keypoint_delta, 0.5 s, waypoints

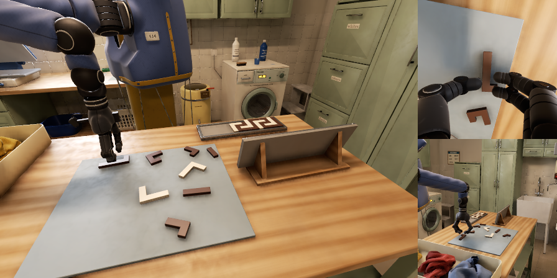R -332 384 538, 1 100 0, -31 0 95, 20, tips 0 -22 159, 15 20 160, -15 20 160. Camera 430, -1 52 86, 100 1 0

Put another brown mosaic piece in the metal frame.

R500530499500499493497500501t500500500i500500500m500500500
